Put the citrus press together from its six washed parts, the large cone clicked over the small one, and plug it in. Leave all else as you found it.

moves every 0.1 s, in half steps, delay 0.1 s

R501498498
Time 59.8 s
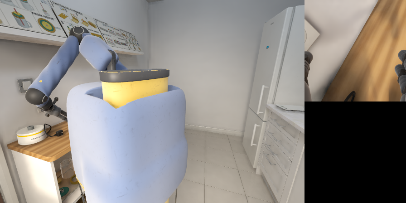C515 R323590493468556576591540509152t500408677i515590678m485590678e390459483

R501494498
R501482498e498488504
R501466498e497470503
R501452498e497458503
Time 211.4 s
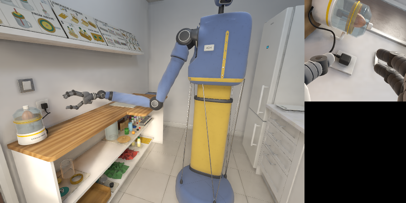C515 R338571507424507436515405472075t500450676i515548678m485548678e509580537

hold
hold
hold
hold
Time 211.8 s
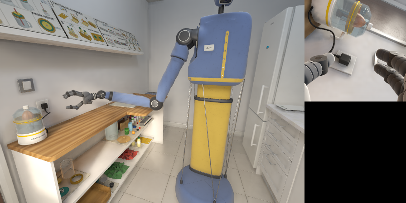C515 R338571507424507435515405472075t500450676i515548678m485548678e509580537

hold
hold
hold
hold
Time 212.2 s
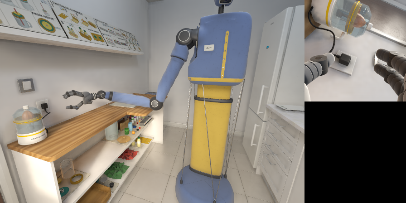C515 R338571507424507435515405472075t500450676i515548678m485548678e509580537

done
